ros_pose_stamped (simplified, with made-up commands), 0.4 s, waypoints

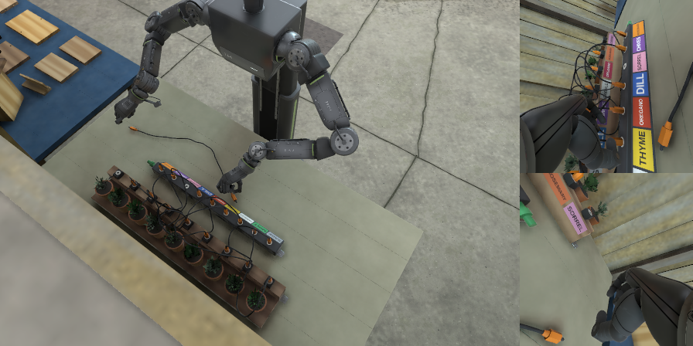R 461 -362 110, 15 -40 -90, 98 -3 18, 15, tips 14 20 91, 14 59 91, 5 37 63, -8 34 56, -18 32 50. L 474 187 89, 50 26 -83, -69 69 -20, 15, tips 14 -20 91, 14 -59 91, 6 -36 62, -8 -34 56, -18 -33 50. Base. Camera 913 634 1314, -41 -29 -87, -58 82 0
right_pose: {position: {x: 0.4615, y: -0.3617, z: 0.1098}, orientation: {x: 0.712, y: 0.667, z: -0.084, w: 0.204}}
right_gripper: {position: 0.0151}
right_thumb: {thumb_x: 0.0142, thumb_y: 0.0201, thumb_z: 0.0907}
right_index: {index_x: 0.0140, index_y: 0.0591, index_z: 0.0914}
right_middle: {middle_x: 0.0053, middle_y: 0.0366, middle_z: 0.0626}
right_ring: {ring_x: -0.0083, ring_y: 0.0341, ring_z: 0.0556}
right_little: {little_x: -0.0177, little_y: 0.0325, little_z: 0.0497}
left_pose: {position: {x: 0.4741, y: 0.1872, z: 0.0892}, orientation: {x: -0.392, y: 0.872, z: 0.015, w: 0.294}}
left_gripper: {position: 0.0153}
left_thumb: {thumb_x: 0.0139, thumb_y: -0.0197, thumb_z: 0.0908}
left_index: {index_x: 0.0141, index_y: -0.0591, index_z: 0.0914}
left_middle: {middle_x: 0.0056, middle_y: -0.0362, middle_z: 0.0624}
left_ring: {ring_x: -0.0084, ring_y: -0.0336, ring_z: 0.0559}
left_little: {little_x: -0.0181, little_y: -0.0332, little_z: 0.0497}
base: {forward: 0.0000, left: 0.0000, turn_left: 0.000}

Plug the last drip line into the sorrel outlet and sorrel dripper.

right_pose: {position: {x: 0.4343, y: -0.3818, z: 0.0306}, orientation: {x: 0.613, y: 0.715, z: -0.217, w: 0.259}}
right_gripper: {position: 0.0157}
right_thumb: {thumb_x: 0.0140, thumb_y: 0.0197, thumb_z: 0.0899}
right_index: {index_x: 0.0136, index_y: 0.0592, index_z: 0.0914}
right_middle: {middle_x: 0.0053, middle_y: 0.0366, middle_z: 0.0627}
right_ring: {ring_x: -0.0083, ring_y: 0.0341, ring_z: 0.0557}
right_little: {little_x: -0.0174, little_y: 0.0325, little_z: 0.0497}
left_pose: {position: {x: 0.4537, y: 0.1811, z: 0.0295}, orientation: {x: -0.263, y: 0.901, z: 0.095, w: 0.331}}
left_gripper: {position: 0.0154}
left_thumb: {thumb_x: 0.0139, thumb_y: -0.0196, thumb_z: 0.0908}
left_index: {index_x: 0.0135, index_y: -0.0594, index_z: 0.0914}
left_middle: {middle_x: 0.0056, middle_y: -0.0362, middle_z: 0.0625}
left_ring: {ring_x: -0.0084, ring_y: -0.0335, ring_z: 0.0559}
left_little: {little_x: -0.0178, little_y: -0.0337, little_z: 0.0494}
